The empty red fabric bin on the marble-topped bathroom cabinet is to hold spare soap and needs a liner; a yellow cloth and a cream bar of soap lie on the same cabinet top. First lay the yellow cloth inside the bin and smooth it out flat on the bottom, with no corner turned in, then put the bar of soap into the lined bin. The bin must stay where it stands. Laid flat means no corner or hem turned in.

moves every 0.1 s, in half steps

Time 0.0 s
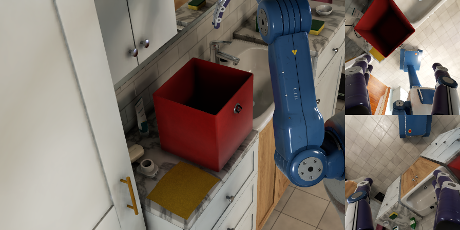C540 R641688566500600500402500481126t500425646i512574647m488574647e658615482 L531654544500600500598500519126t500575645i512426647m488426647e547616463

R501500494 L503500493
Lt500502499i500498499m500498499
Lt500510494i500490495m500490495
Lt500519488i500480489m500480489
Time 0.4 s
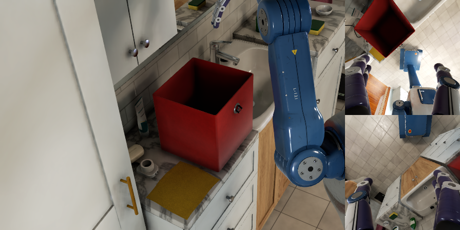C540 R641688566500600500402500481126t500425646i512574647m488574647e658615482 L531653545500600500598500519126t500581642i512420644m488420644e547616463

Lt500523483i500476484m500476484
Lt500518485i500481486m500481486
hold
Lt500504496i500495496m500495496
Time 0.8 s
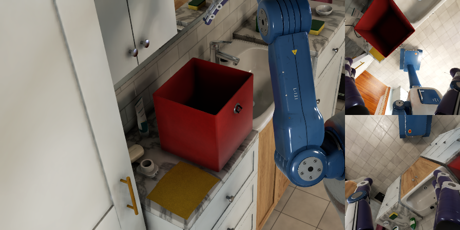C540 R641688566500600500402500481126t500425646i512574647m488574647e658615482 L531653545500600500598500519126t500601626i512399630m488399630e547616463

hold
L500500493
L492508486
L479520473496500498500
L459534460493500497500
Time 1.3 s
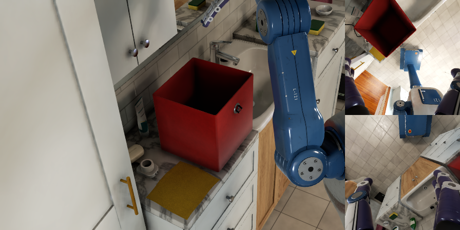C540 R641688566500600500402500481126t500425646i512574647m488574647e658615482 L529655543501600498598500519126t500602626i512398629m488398629e545615461

L442548450490500497500
L435558443488500496500
L434558442488498496500
L433558440488498496500
